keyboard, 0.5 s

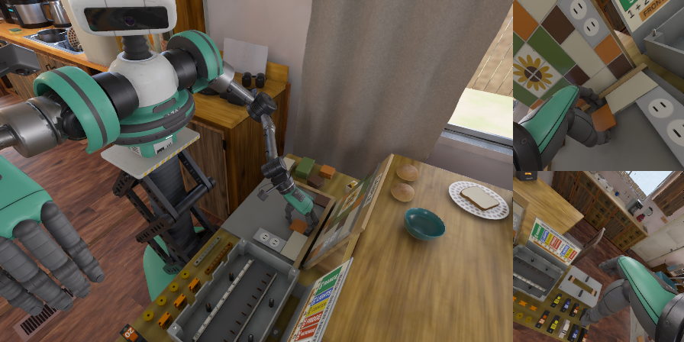R -218 265 163, 0 100 -1, 85 0 -53, 96, tips 15 -12 123, 21 106 124, 4 106 125, -13 107 122, -28 104 102. L 158 724 557, 7 100 -3, -84 8 54, 54, tips 15 -12 124, 24 -81 125, 6 -81 125, -10 -41 60, -22 -40 55. Base. Camera 1556, 1 66 75, 100 -2 0

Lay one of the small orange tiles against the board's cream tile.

L> d17 r3 s12 k2 l3 ring 0 1 5 little -1 0 4
